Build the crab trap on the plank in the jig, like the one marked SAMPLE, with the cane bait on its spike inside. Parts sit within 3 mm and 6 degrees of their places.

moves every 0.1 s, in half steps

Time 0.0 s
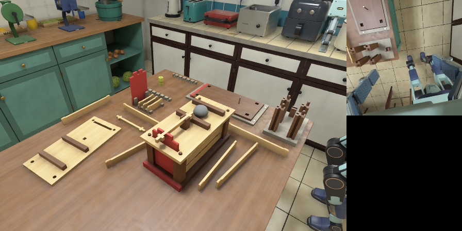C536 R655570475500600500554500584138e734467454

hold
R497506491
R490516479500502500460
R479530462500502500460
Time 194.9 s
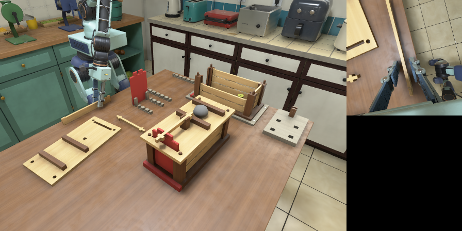C536 R404642476481595475422501562028e428495527

hold
hold
hold
hold
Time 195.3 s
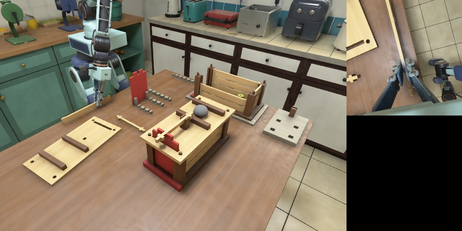C536 R404642476481595475422501562007e428495527

hold
hold
R500484500
R501468501
R507456502
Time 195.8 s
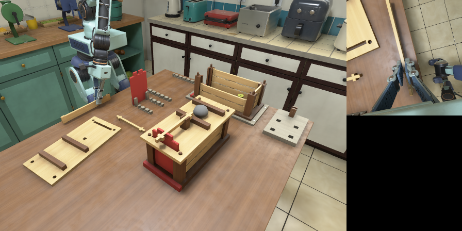C536 R404639476481595475422501562007e427492529

R514446500500498500500
R533436502500494500500
R551428504500490500500
R565424504501488501500
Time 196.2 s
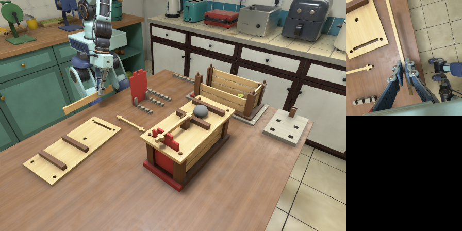C536 R411625476483595474419501559007e425484541

R573424504501484501500
R576428504499482501500
R578428505499482501500e478474549
R579428507500480500500e474476539
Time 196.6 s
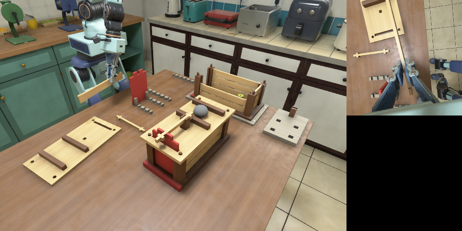C536 R428608477486595472412501548007e422477554

R579428504500478500500e477480534
R583434505500474500500
R586446505500472500500
R596468507500466500500
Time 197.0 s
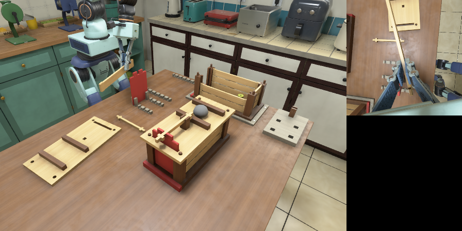C536 R444595478490595470406501533007e418474560

R605490507500462500500
R610502507499460499500
R607506507499458499500
R606506509499456499500
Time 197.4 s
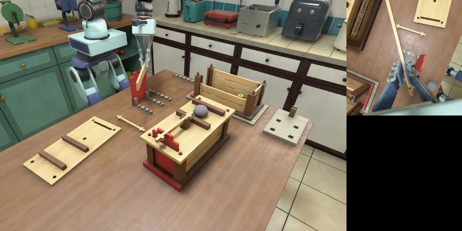C536 R469593480500595468400500501007e424477559

R606506509500456497500
R609508509500458497500
R607508507499458499500
R609508509499458499500
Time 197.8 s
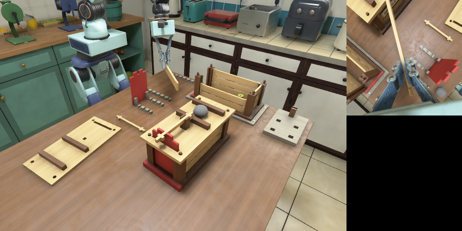C536 R493595482510595470405500469007e432482554

R607508510500458497500
R606508509500460497500
R607508507499462499500
R607510507499464499500
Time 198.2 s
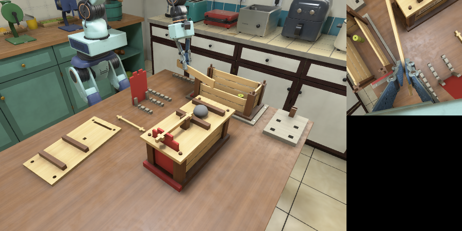C536 R517596483518595474419500442007e440491548

R605510507499468499500
R602514507500472497500
R595520508500476497500
R575526505500482497500
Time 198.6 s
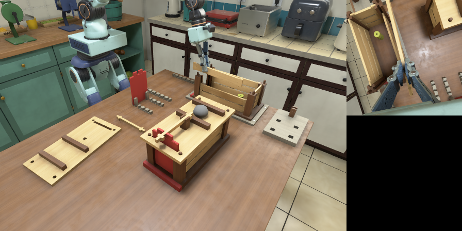C536 R539600485523595479433500425007e451505542

R551526504499488499500
R528526500
R513524502499498499500
R503514500
